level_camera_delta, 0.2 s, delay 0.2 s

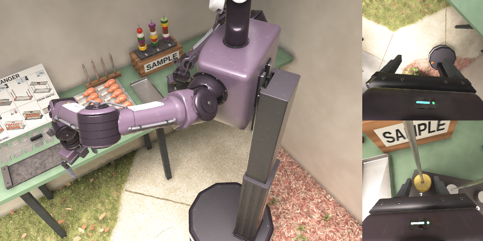R -118 1186 1338, -26 71 66, 93 0 36, 59. L -428 952 633, 0 100 0, 50 0 86, 110. Base. Camera 1245, -5 76 65, 100 7 0

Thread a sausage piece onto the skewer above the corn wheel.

R527485457500501499485 L500500500 B500500500
